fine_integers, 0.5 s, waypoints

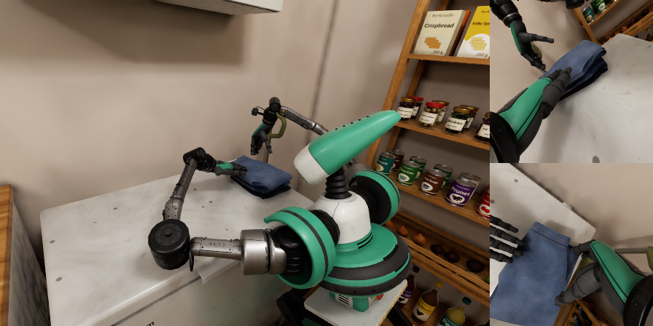R 581 -118 988, -42 9 -90, 91 0 -42, 96, tips 15 -12 123, 21 106 124, 4 107 125, -12 107 121, -28 104 102. L 539 95 901, 2 -26 -97, -8 96 -26, 29, tips 56 -104 74, 27 -143 97, 4 -153 102, -18 -145 97, -40 -120 89. Base. Camera -138 620 1420, 67 -60 -44, -64 -77 8
58099,-11753,98777,-19601,-19276,3375,9600,1474,-1226,12267,2128,10596,12413,400,10671,12508,-1225,10695,12129,-2768,10428,10223,53947,9547,90102,-1281,31010,-4068,2937,5573,-10389,7406,2704,-14331,9712,433,-15321,10238,-1792,-14513,9727,-3953,-12017,8868,0,0,0

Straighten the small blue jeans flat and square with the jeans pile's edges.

58096,-11751,98781,-19602,-19278,3376,9600,1478,-1239,12263,2120,10544,12397,408,10674,12472,-1220,10714,12123,-2761,10451,10222,53926,9596,88730,-1273,31006,-4061,2902,5517,-10400,7444,2711,-14333,9709,439,-15333,10224,-1787,-14512,9731,-4016,-12254,8533,0,-1,-2
